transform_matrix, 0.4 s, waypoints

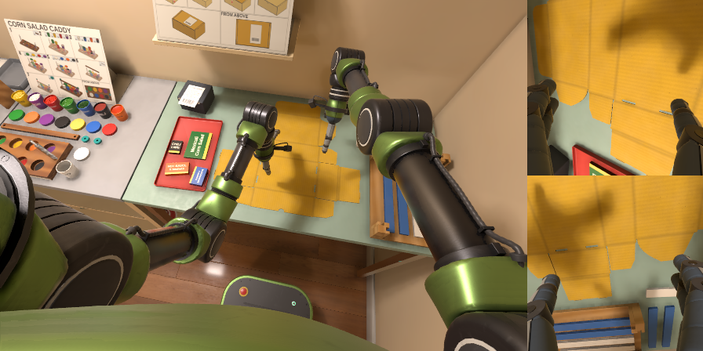R 675 -90 174, 0 0 -100, 100 0 0, 126, tips 0 -75 146, 12 74 147, -12 74 147. L 588 88 118, 47 -12 -88, -88 -3 -47, 126, tips 0 75 145, 12 -74 147, -12 -74 147. Base. Camera 95 9 891, 45 10 -89, 21 -98 0
right matrix: 0.000 1.000 -0.001 0.675 1.000 0.000 0.003 -0.090 0.003 -0.001 -1.000 0.174; gripper: 0.126; thumb: 0.000 -0.075 0.146; index: 0.012 0.074 0.147; middle: -0.012 0.074 0.147
left matrix: -0.029 -0.884 0.467 0.588 -0.993 -0.029 -0.117 0.088 0.117 -0.467 -0.877 0.118; gripper: 0.126; thumb: 0.000 0.075 0.145; index: 0.012 -0.074 0.147; middle: -0.012 -0.074 0.147
base: 0.000 0.000 0.000

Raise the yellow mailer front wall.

right matrix: 0.000 1.000 -0.003 0.676 1.000 0.000 0.000 -0.088 0.000 -0.003 -1.000 0.174
left matrix: -0.029 -0.884 0.466 0.589 -0.992 -0.031 -0.119 0.090 0.120 -0.466 -0.877 0.117
base: -0.011 -0.025 0.025
